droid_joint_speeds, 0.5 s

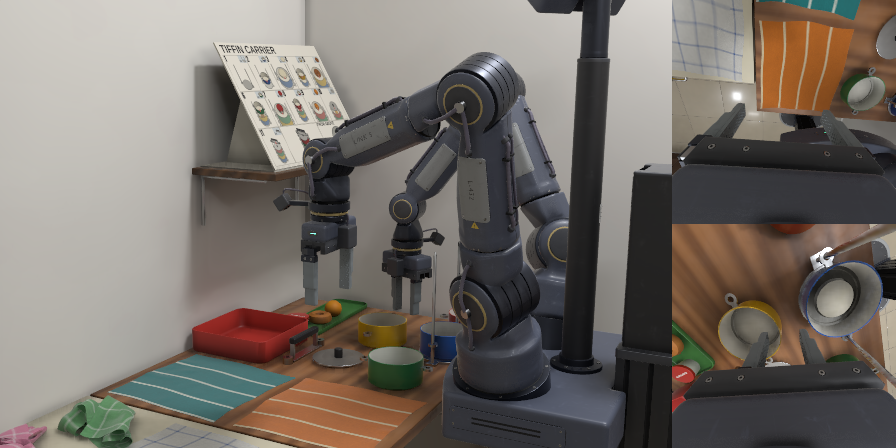R joints -26 29 -31 118 -9 37 118, 392 -215 96, 0 0 -100, -93 38 0, 44. L joints -23 0 -16 116 -21 68 16, 339 236 247, 0 0 -100, 0 -100 0, 110. Torso joints 517. Base. Camera -339 1480 625, 46 -87 -18, -88 -47 1

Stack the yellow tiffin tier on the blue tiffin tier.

[0.26, 0.25, 0.19, -0.53, 0.04, 0.23, -0.45, 0.76, 0.00, 0.00, 0.00, 0.00, 0.00, 0.00, 0.00, 0.00, 0.000, 0.000, 0.000, 0.000]
